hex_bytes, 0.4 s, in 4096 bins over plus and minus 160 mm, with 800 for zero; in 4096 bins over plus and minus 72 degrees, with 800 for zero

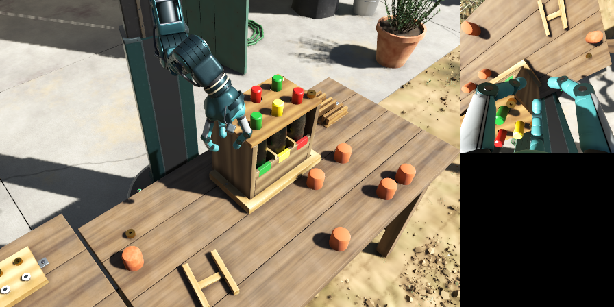R -14 686 709, 0 100 -1, -94 1 35, 43, tips 0 -30 152, 26 15 153, -26 15 153. Base. Camera 1037, 0 72 70, 100 0 0

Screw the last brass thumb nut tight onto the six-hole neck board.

80A8007FE800800800B5A800800800800800800800800800B7779E68C
